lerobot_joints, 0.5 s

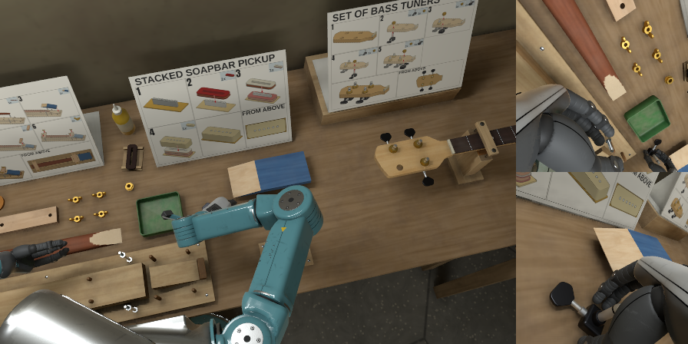R joints 79 36 -112 115 40 -97 142, 413 -214 15, -1 0 -100, 61 -79 -1, 42, tips 15 18 124, 24 75 126, 6 76 125. L joints 13 66 -15 132 95 -63 143, 365 167 199, 21 -97 -12, 3 -12 99, 24, tips 15 -27 124, 24 -66 125, 6 -66 126. Torso joints 358. Base. Camera 47 -258 1273, 36 -7 -93, -20 -98 0
{"right_j1.pos": 79.1, "right_j2.pos": 35.6, "right_j3.pos": -112.0, "right_j4.pos": 114.9, "right_j5.pos": 40.4, "right_j6.pos": -97.4, "right_j7.pos": 142.2, "right_grip.pos": 44, "right_thumb_x.pos": 14.8, "right_thumb_y.pos": 18.4, "right_thumb_z.pos": 124.1, "right_index_x.pos": 23.7, "right_index_y.pos": 75.3, "right_index_z.pos": 125.6, "right_middle_x.pos": 6.3, "right_middle_y.pos": 75.8, "right_middle_z.pos": 125.4, "left_j1.pos": 12.6, "left_j2.pos": 66.1, "left_j3.pos": -14.5, "left_j4.pos": 131.8, "left_j5.pos": 94.6, "left_j6.pos": -63.0, "left_j7.pos": 142.5, "left_grip.pos": 25, "left_thumb_x.pos": 15.0, "left_thumb_y.pos": -27.4, "left_thumb_z.pos": 124.4, "left_index_x.pos": 24.1, "left_index_y.pos": -66.0, "left_index_z.pos": 125.4, "left_middle_x.pos": 6.1, "left_middle_y.pos": -66.4, "left_middle_z.pos": 125.6, "t1.pos": 358.0, "forward.pos": 0.0, "left.pos": 0.0, "turn_left.pos": 0.0}

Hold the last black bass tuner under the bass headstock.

{"right_j1.pos": 79.1, "right_j2.pos": 35.6, "right_j3.pos": -112.0, "right_j4.pos": 114.9, "right_j5.pos": 40.4, "right_j6.pos": -97.3, "right_j7.pos": 142.2, "right_grip.pos": 29, "right_thumb_x.pos": 14.9, "right_thumb_y.pos": 24.9, "right_thumb_z.pos": 124.1, "right_index_x.pos": 23.7, "right_index_y.pos": 65.6, "right_index_z.pos": 125.6, "right_middle_x.pos": 6.2, "right_middle_y.pos": 67.5, "right_middle_z.pos": 125.4, "left_j1.pos": 12.6, "left_j2.pos": 66.1, "left_j3.pos": -14.5, "left_j4.pos": 131.8, "left_j5.pos": 94.6, "left_j6.pos": -62.9, "left_j7.pos": 142.5, "left_grip.pos": 25, "left_thumb_x.pos": 15.1, "left_thumb_y.pos": -27.1, "left_thumb_z.pos": 124.4, "left_index_x.pos": 24.1, "left_index_y.pos": -65.7, "left_index_z.pos": 125.3, "left_middle_x.pos": 6.0, "left_middle_y.pos": -65.9, "left_middle_z.pos": 125.6, "t1.pos": 358.0, "forward.pos": 0.0, "left.pos": -0.1, "turn_left.pos": 0.0}
